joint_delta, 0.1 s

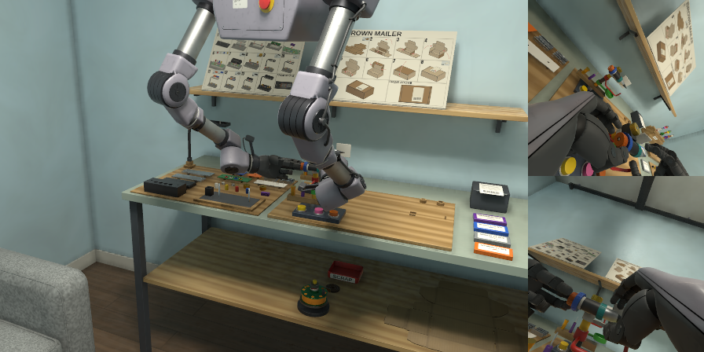R joints -33 -3 86 136 -58 -138, 246 -13 964, 67 60 -44, 46 13 88, 33, tips 15 23 124, 23 71 125, 5 71 125, -11 40 66, -27 38 59. L joints -39 5 95 127 -37 -32, 226 79 960, 37 -93 -1, -89 -36 28, 30, tips 15 -24 124, 23 -70 125, 5 -70 125, -11 -40 66, -27 -37 59. Torso joints 761. Base. Camera -907 -814 1377, 70 65 -30, 68 -73 2

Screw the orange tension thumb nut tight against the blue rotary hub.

R450514568505544533501t500500500i500500500m500501499r500500500l500500500 L483537505575501419501t500500500i500500500m500500500r500500500l500500500 B500500500
